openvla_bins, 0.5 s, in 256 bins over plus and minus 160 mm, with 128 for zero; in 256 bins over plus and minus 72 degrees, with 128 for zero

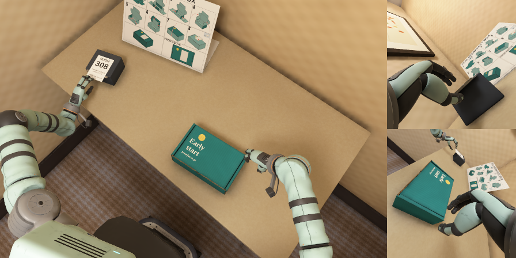R 204 120 995, 1 37 93, -66 -69 29, 35, tips 13 15 104, 18 63 105, 4 63 105. L -425 -188 1224, 34 -61 72, -16 71 68, 30, tips 12 -18 105, 18 -61 106, 3 -61 105. Base. Camera 1144, -1 -37 -93

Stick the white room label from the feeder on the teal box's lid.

128 128 128 128 128 128 111 128 128 128 128 128 128 128 128 128 134 115 135 128 128 128 53 128 122 128 128 133 128 128 132 127 128 128 128
